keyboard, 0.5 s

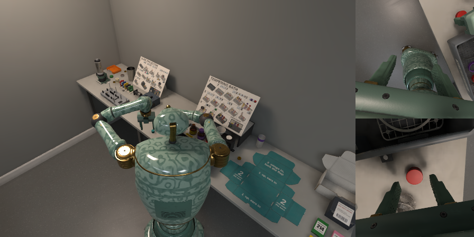R -58 1160 1172, 0 100 -1, -67 -1 -74, 55. L -197 980 1038, 1 100 1, 100 -1 6, 68. Base. Camera 2008, 0 65 76, 100 0 0

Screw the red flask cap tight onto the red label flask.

R> f30
